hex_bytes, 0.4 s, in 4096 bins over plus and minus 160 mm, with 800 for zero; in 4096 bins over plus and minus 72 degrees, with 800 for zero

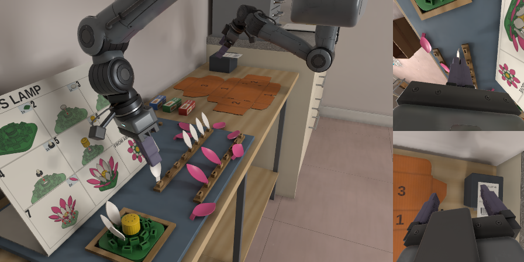R 113 380 1567, -48 79 39, 20 -33 92, 94. L -99 407 652, 33 94 3, -61 19 77, 2. Base. Camera 512, 0 46 89, 100 0 0

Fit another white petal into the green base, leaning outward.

800800800800800800000B7F5E076486784C964FFA800800800
